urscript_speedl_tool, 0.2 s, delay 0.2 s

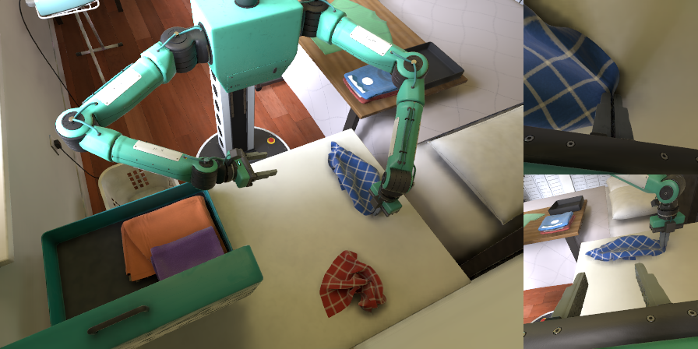R 42 851 599, 86 31 40, 42 0 -91, 61. L 440 1074 555, -1 100 1, 42 1 -91, 2. Base. Camera 1847, 2 84 55, 100 -3 0

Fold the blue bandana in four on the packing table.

speedl(in_tool([-0.001, 0.003, 0.001, 0.00, 0.00, 0.00]), a=5) # right
rq_move(113) # right
speedl(in_tool([-0.007, -0.040, -0.188, 0.00, 0.00, 0.04]), a=5) # left
rq_move(255) # left
set_base([0.000, 0.000, 0.00])
